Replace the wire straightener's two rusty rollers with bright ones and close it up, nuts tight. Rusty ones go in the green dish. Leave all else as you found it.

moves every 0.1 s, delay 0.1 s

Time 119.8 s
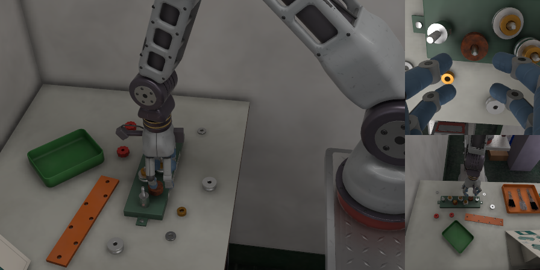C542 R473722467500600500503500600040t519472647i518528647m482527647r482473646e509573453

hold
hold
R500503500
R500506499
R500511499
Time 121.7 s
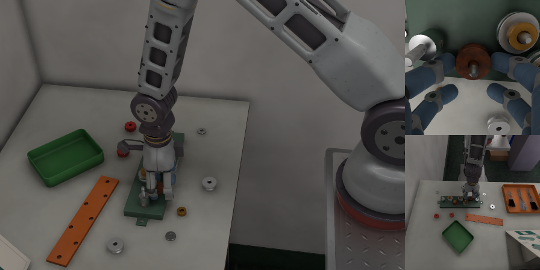C542 R473732467500600500503500600033t519477647i518525647m482523647r482476646e503581455

Rt500504499i500493498m500495499r500504499
Rt500508497i500488496m500491497r500509497
Rt500510496i500485495m500488495r500512496
R500496500r500509497
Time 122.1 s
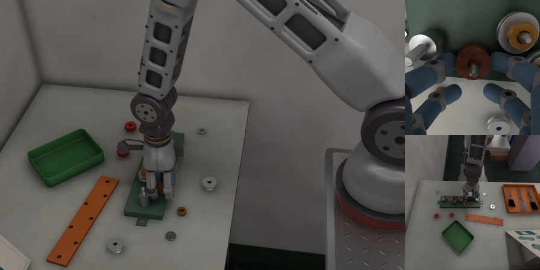C542 R473732467500600500503500600030t519478647i518524647m482515645r482483645e503581455

R500490500t500511497i500484495m500494498r500506498
R500485500
R500484500
R500482500
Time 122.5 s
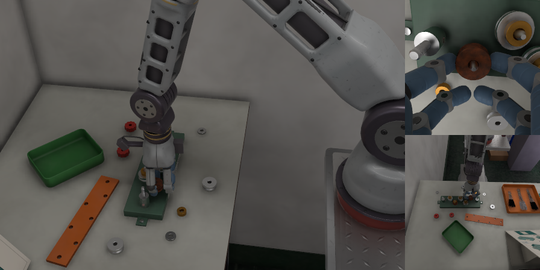C542 R473728467500600500503500600029t519479647i518524647m482508642r482491642e506577454

R500482500
R494482503499495500500
R483481507499485500500
R468483514500471501500
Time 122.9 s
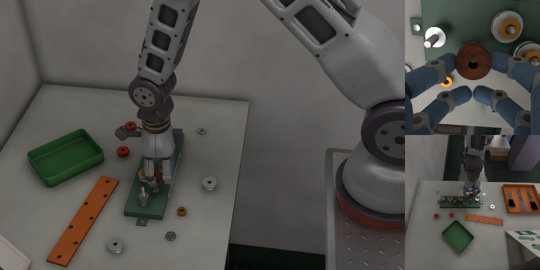C542 R471721468500600500498500600029t519479647i518524647m482507642r482491642e510573453

R455490520500458501500
R447498525500448500500
R444502526500443500500
R445505525500440501500
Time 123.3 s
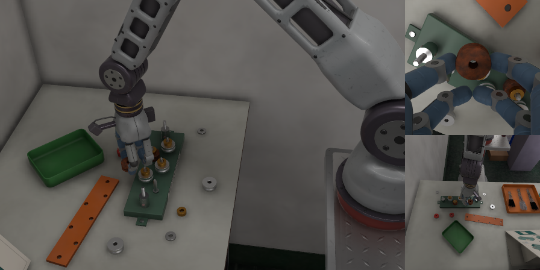C542 R453717476500600500439500580029t519479647i518524647m482507642r482491642e504580456

R446508525499439501500
R446510524499441501500
R447512524500444501500
R453512522500452501500
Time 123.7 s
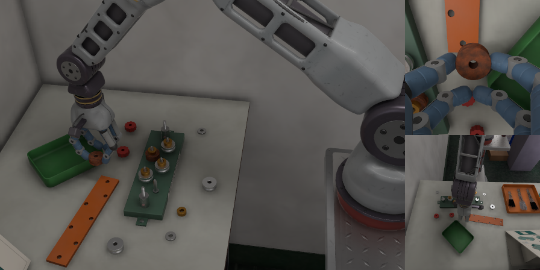C542 R430721486501600499400501508029t519479647i518524647m482507642r482491642e494597460

R460512519500462501500
R469510514500473502500
R478509510500483502500
R488505506500490501500
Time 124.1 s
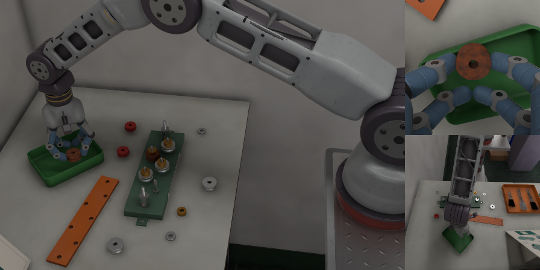C542 R415726493500600499409500459029t519479647i518524647m482507642r482491642e488613463

R495503503
hold
R500500500
hold
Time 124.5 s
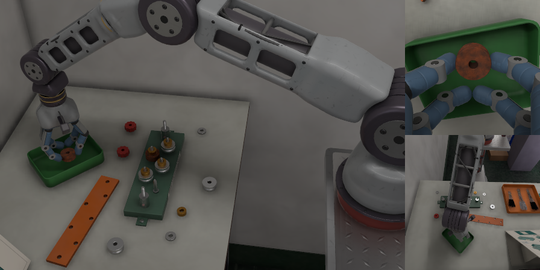C542 R413727494500600500411500454029t519479647i518524647m482507642r482491642e487615464

R500501501
R500504503501500500500
R500509504
R499513502
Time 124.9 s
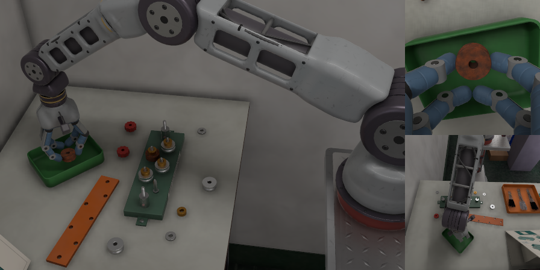C542 R413728495500600500411500454029t519479647i518524647m482507642r482491642e487616464

R499516501
R500517500
R501515500
R500512500
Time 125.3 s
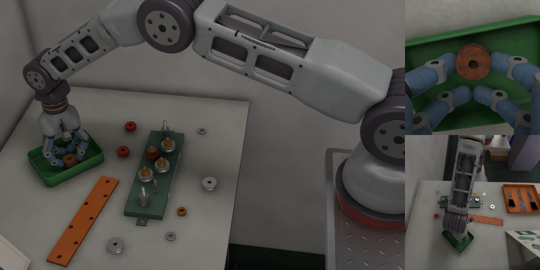C542 R413735496500600500411500454029t519479647i518524647m482507642r482491642e486621464

R500507500
R500503500
hold
hold
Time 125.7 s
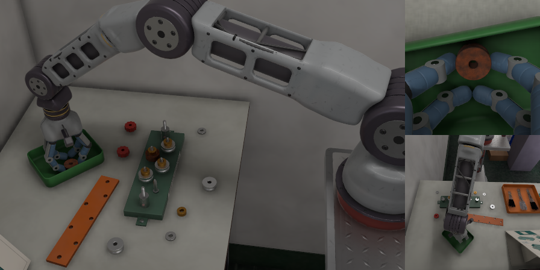C542 R413737496500600500411500454029t519479647i518524647m482507642r482491642e485623465

Rt500508497i500488497
R500499500t500503499i500496499
Rt500499500i500501500
R500498500m500501500r500499500
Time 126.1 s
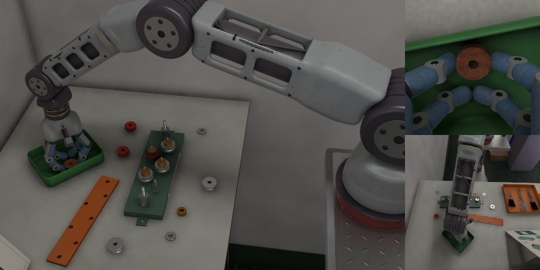C542 R413737496500600500411500454031t519478647i518525647m482507642r482491642e486622465

R500493500t500499500i500501500m500502500r500498500
R500486500t500499500
R500481500t500497500i500503500m500504501r500496501
R501480498500501500500t500495500i500505500m500511502r500489502
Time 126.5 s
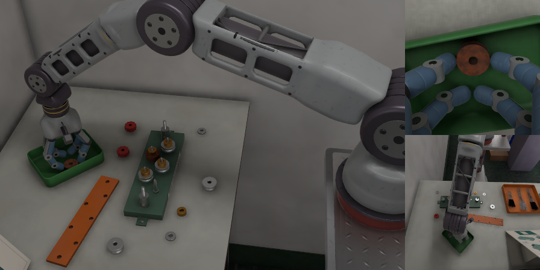C542 R413733496500600501411500454034t519476647i518526647m482509642r482490642e486619464

R506479490500507500500t500497500i500504500m500514503r500487503
R513480480500514500500i500501500m500513503r500488503
R521485467500523500500i500499499m500509502r500492502
R528491456500530499500i500498500m500506502
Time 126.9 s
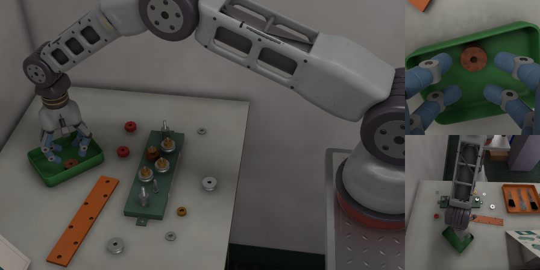C542 R415726492500600501407500462041t519473647i518530647m482521645r482478645e488610462

R531497450500536499500i500498500r500497501
R532500451500539499500
R532503451500541499500m500501500
R532505451500542500500r500499500
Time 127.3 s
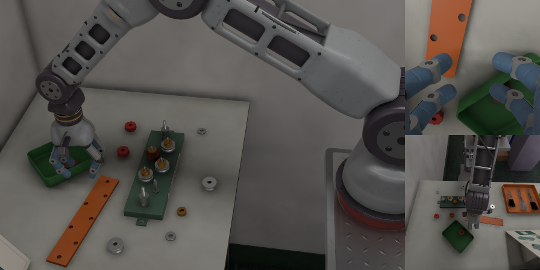C542 R427724473500600501401500510039t519473647i518528647m482527647r482473646e492595452

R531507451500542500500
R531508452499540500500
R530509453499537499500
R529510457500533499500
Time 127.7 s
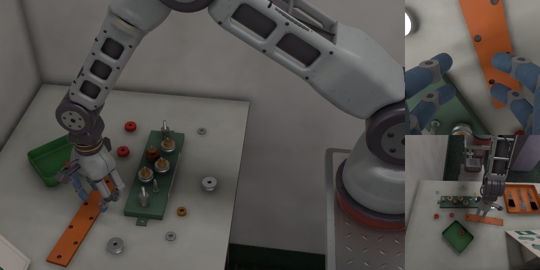C542 R442727450500600500427499568039t519473647i518528647m482527647r482473647e495586439

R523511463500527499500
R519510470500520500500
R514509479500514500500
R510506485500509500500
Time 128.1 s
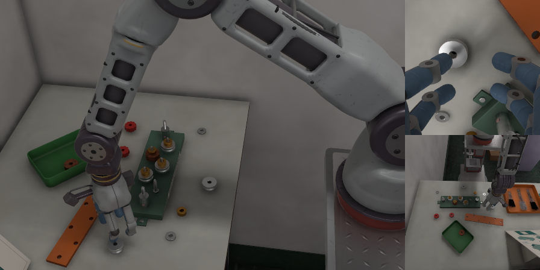C542 R451731435500600501455500589039t519473647i518528647m482527647r482473647e495584431

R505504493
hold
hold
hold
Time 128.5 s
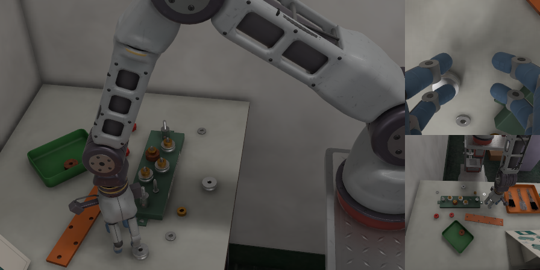C542 R453732433500600500460500592039t519473647i518528647m482527647r482473647e494585430

hold
R509497498500498500500
R520495495500497500500
R528494493500495500500
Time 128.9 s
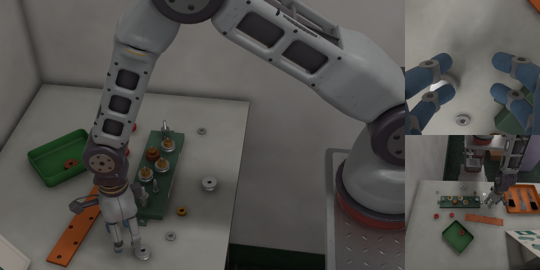C542 R456732432500600500459500591039t519473647i518528647m482527647r482473647e496583429

R529496494500494500500
R524501496500495500500
R515506497
R506507498500499499500
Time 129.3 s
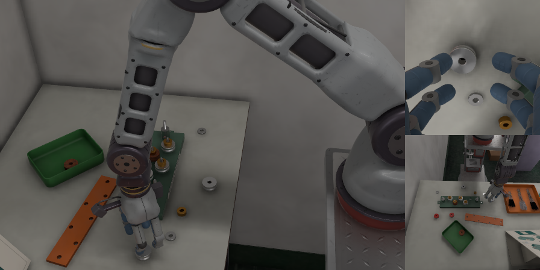C542 R466731430500600500453500588039t519473647i518528647m482527647r482473647e498580428

hold
hold
hold
R502503498
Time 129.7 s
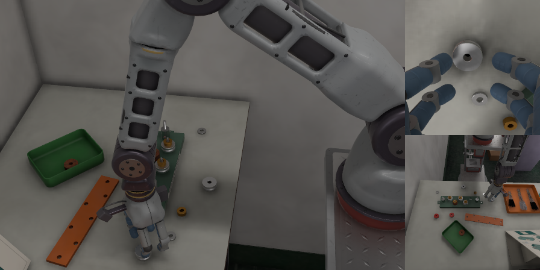C542 R467732429500600500452500588039t519473647i518528647m482527647r482473647e498580428

R504506496
R504510497
R502511499
R500511500
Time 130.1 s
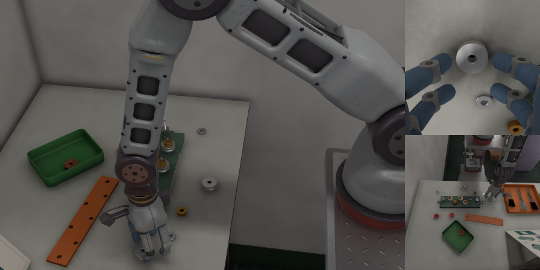C542 R468736428501600500452500588039t519473647i518528647m482527647r482473647e496583427

R500508500499500501500
R500505500
hold
hold
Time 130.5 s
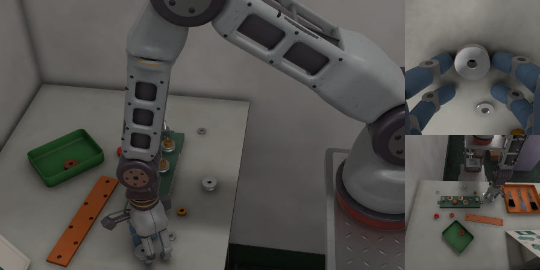C542 R468738428500600499452500588039t519473647i518528647m482527647r482473647e494585428

hold
Rt500505500i500496500m500496500r500503500
Rt500506500i500495500m500495500r500505500
Rt500506500i500495500m500495500
Rt500501500i500498500m500495500r500505500
Rt500502499m500499500r500502500
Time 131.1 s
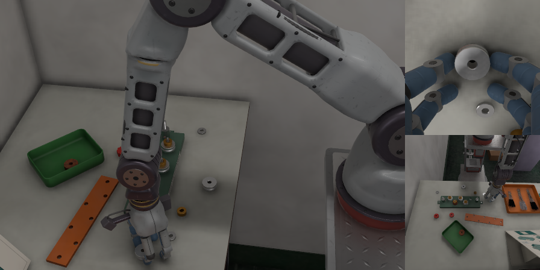C542 R468738428500600499452500588032t519477647i518525647m482523647r482477646e494585428

Rt500506498i500493498m500495499r500504499
Rt500510497i500488496m500491497r500509497
Rt500512496i500484495m500488496r500512496
R500497500r500509497
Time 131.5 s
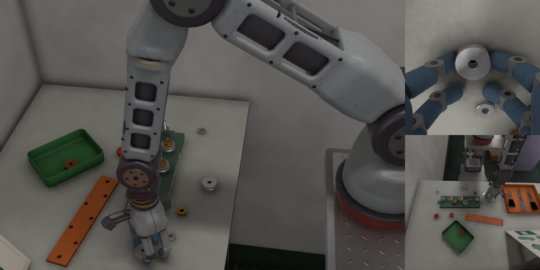C542 R468738428500600499452500588030t519478647i518524647m482516645r482483645e494585428

R500491500i500484495r500505498
R500483502500501500500
R501475506500504500500r500501500
R502467516500509500500
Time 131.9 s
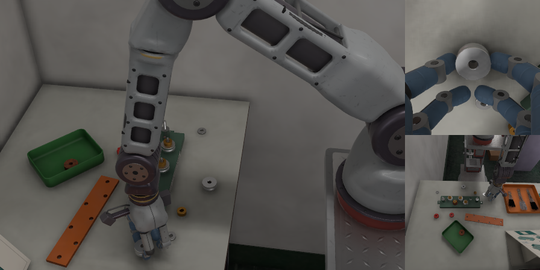C542 R468732429500600500454500589030t519478647i518524647m482509643r482490642e498580428

R503462528500514500500
R505464539500518500500
R506470546500519499500
R506480550500519499500
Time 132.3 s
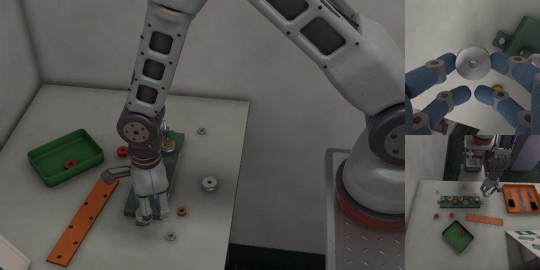C542 R470718444500600499476501597030t519478647i518524647m482509643r482490643e509569438

R506489550500518500500
R506500545501515500500
R505509536501511500500
R503515525501508500500
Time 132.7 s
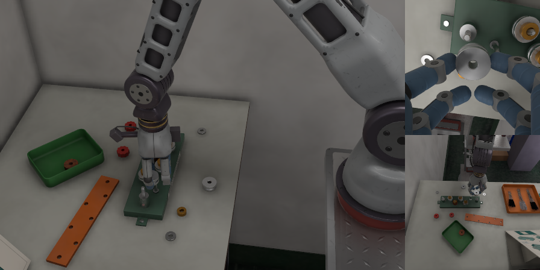C542 R473717463500600499498501600030t519478647i518524647m482509643r482491643e512569449

R502514515500505500500
R501510508500503500500
hold
R500501500
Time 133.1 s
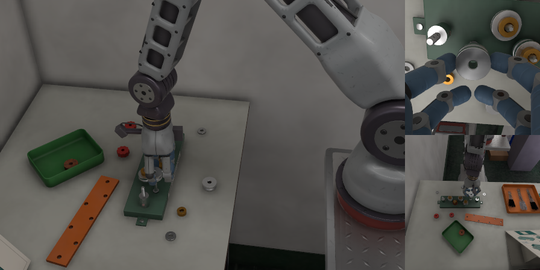C542 R473721467500600499503501600030t519478647i518524647m482509643r482491643e510572453

hold
hold
R500500500
R499502500501500500500
R499503499
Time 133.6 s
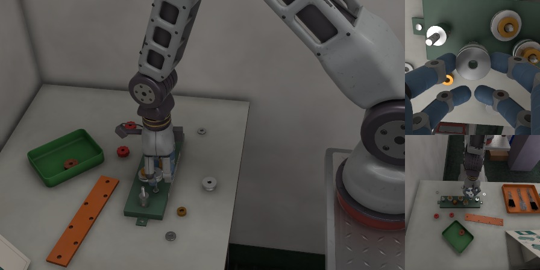C542 R473722467500600500503500600030t519478647i518524647m482509643r482491643e509573453

R499504499
R500505500
R500505500
R500505500
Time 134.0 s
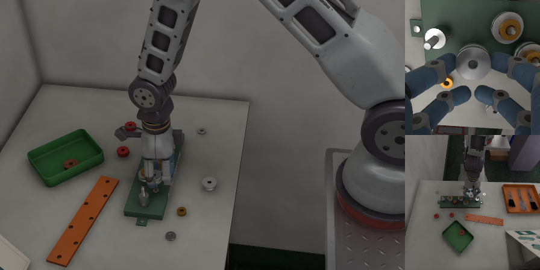C542 R473724467500600500503500600030t519478647i518524647m482509643r482491643e508574453

R500505500
R500506500
R500505500
R500505500
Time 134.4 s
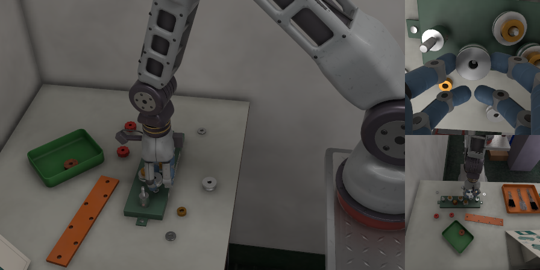C542 R473726467500600500503500600030t519479647i518524647m482509643r482491643e507576453

R500505500
R500506500
R500505500
R500505500
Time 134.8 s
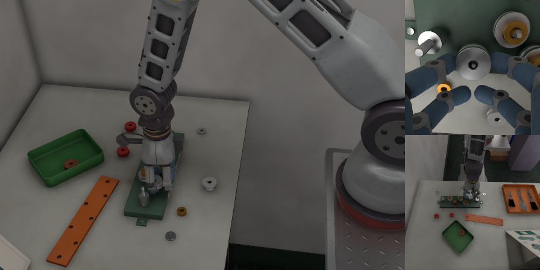C542 R473728467500600500503500600030t519479647i518524647m482509643r482491643e505578454

R500505500
R500505500
R500505500
R500505500
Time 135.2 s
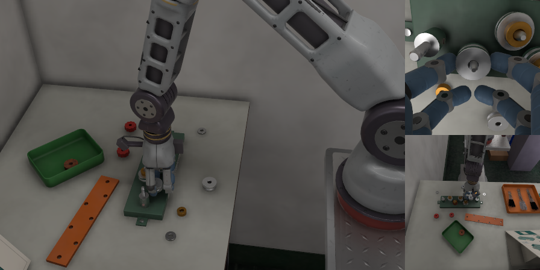C542 R473730467500600500503500600030t519479647i518524647m482509643r482491643e504579455

R500504500
R500503500
R500503500
hold
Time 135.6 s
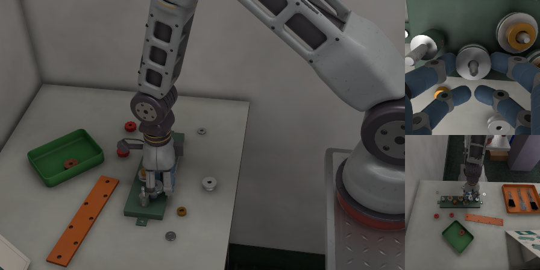C542 R473732467500600500503500600030t519479647i518524647m482509643r482491643e503581455

hold
hold
Rt500505499i500492498
R500499500t500501500i500499500
Rt500499500i500501500m500501500r500499500
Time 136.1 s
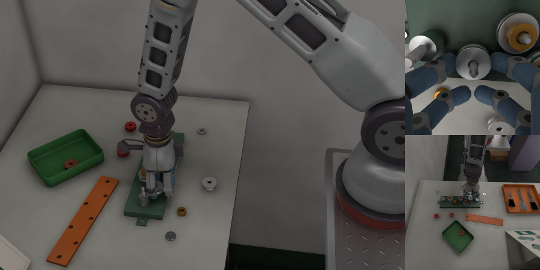C542 R473732467500600500503500600031t519478647i518525647m482509643r482491643e503581455

R500498500
R500492500t500499499i500501499m500502500r500498500
R500484500m500502500r500498500
R500478500t500496500i500504500m500504501r500496501
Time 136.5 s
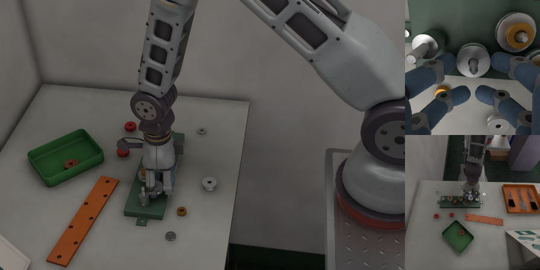C542 R473729467500600500503500600034t519476646i518526646m482511643r482489643e505578454

R501478499t500497500i500503500m500509502r500491502
R507483494500499499500t500498500i500501500m500511503r500489503
R514491489i500499500m500511503r500490503
R523504483500498500500i500497500r500493502
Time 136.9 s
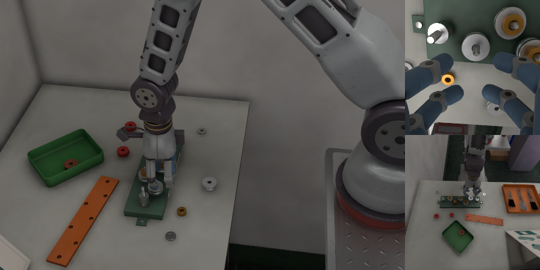C542 R476722465500600501502499600039t519474646i518528646m482521645r482479645e510572451

R529516479500497500500m500504501r500496501
R528522479500497500500m500502500r500497500
R522521483500498500500m500502500r500498500
R515517489500498500500
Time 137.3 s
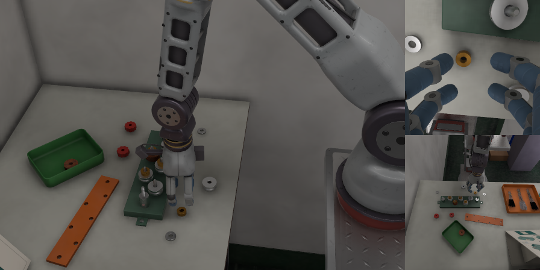C542 R485728457500600501499499600036t519474646i518526646m482525646r482475646e508573450

R509512493
R504506496
hold
hold
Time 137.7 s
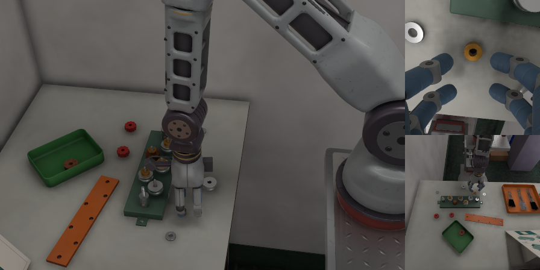C542 R489733455500600500497500600036t519474646i518526646m482526646r482474646e504577449

hold
R499503501t500503500i500497500m500497500r500503500
R499507501i500496499m500496499r500504499
R499511500t500506499i500491498m500491498r500509498
R500512499t500501500i500499500m500499500r500501500
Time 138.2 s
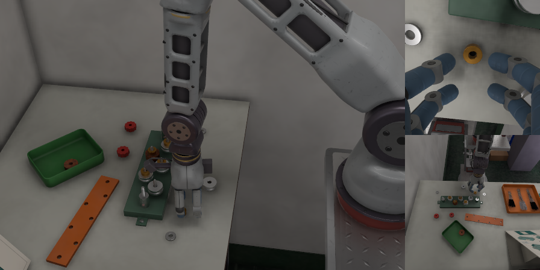C542 R488735455500600500497500600029t519477646i518522646m482522645r482478646e502579450

R500512500499501500500t500502500i500498500m500498500r500502500
R500509500t500499501i500503502m500503502r500497502
R500505500i500502501m500502501r500498501
R500502500
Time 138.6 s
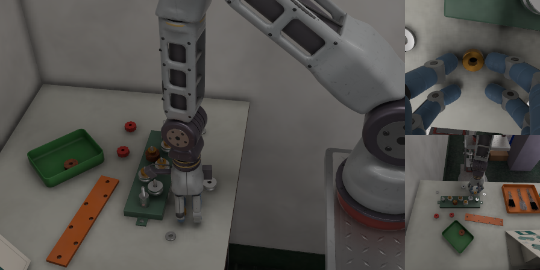C542 R488739455500600500498500600028t519478647i518521646m482522646r482478647e500582451

Ri500502500
Rr500499500
Rt500502500i500500501m500499500r500501500
Rt500505500i500495500m500496500r500505500
